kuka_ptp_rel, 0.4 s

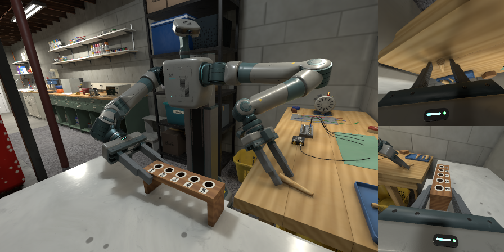R joints 67 -7 -70 52 -66 42 -62, 688 340 63, 0 94 -35, 100 0 0, 60. L joints 102 89 -126 131 35 -90 -62, 421 628 -13, 25 62 -75, -93 38 0, 57. Torso joints 643. Camera 976 659 325, -78 -55 -30, -56 82 -5

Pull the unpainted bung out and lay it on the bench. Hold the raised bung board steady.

R: PTP_REL {A1 -0.01, A2 0.03, A3 -0.01, A4 0.13, A5 -0.02, A6 -0.03, A7 0.04}
R: GRIP(49.8)
L: PTP_REL {A1 1.68, A2 1.29, A3 2.32, A4 1.81, A5 2.03, A6 -2.69, A7 -2.31}
L: GRIP(57.9)
